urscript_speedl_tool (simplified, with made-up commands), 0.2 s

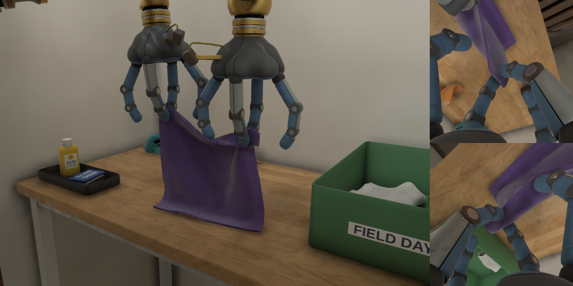R 58 154 662, -1 100 -2, 42 2 91, 4, tips 0 -8 178, 75 0 179, -3 15 179, -75 0 179. L -105 127 769, 8 99 -7, -30 -4 -95, 2, tips 0 9 178, 70 0 179, -1 -13 179, -70 0 179. Base. Camera 339, 0 25 97, 100 0 0

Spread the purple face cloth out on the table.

right: speedl(in_tool([0.010, 0.065, 0.072, 0.11, -0.01, 0.00]), a=5)
right: rq_move(255)
right: set_thumb([0.000, 0.000, 0.000])
right: set_index([0.000, 0.000, 0.000])
right: set_middle([0.000, 0.000, 0.000])
right: set_ring([0.000, 0.000, 0.000])
left: speedl(in_tool([-0.004, -0.081, 0.075, -0.08, -0.03, -0.01]), a=5)
left: rq_move(255)
left: set_thumb([0.000, 0.000, 0.000])
left: set_index([0.000, 0.000, 0.000])
left: set_middle([0.000, 0.000, 0.000])
left: set_ring([0.000, 0.000, 0.000])
set_base([0.000, 0.000, 0.00])
